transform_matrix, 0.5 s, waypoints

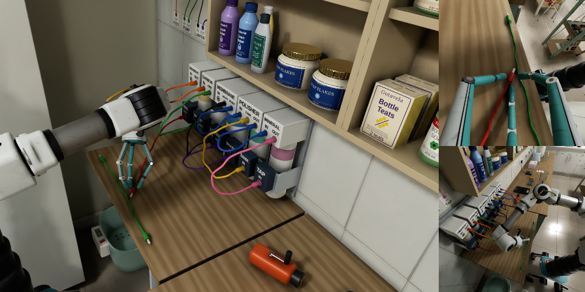R 442 -25 21, -33 -55 -77, -78 62 -10, 28, tips 0 -21 199, 18 11 200, -17 9 198. Base. Camera 126 -899 780, 51 67 -54, 82 -57 8
matrix: -0.529 -0.780 -0.334 0.442 -0.567 0.618 -0.545 -0.025 0.632 -0.099 -0.769 0.021; gripper: 0.028; thumb: 0.000 -0.021 0.199; index: 0.018 0.011 0.200; middle: -0.017 0.009 0.198
base: 0.000 0.000 0.000

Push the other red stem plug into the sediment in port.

matrix: -0.526 -0.784 -0.330 0.433 -0.571 0.613 -0.546 -0.032 0.631 -0.099 -0.770 -0.001; gripper: 0.000; thumb: 0.000 -0.008 0.196; index: 0.001 0.000 0.194; middle: -0.003 0.002 0.195
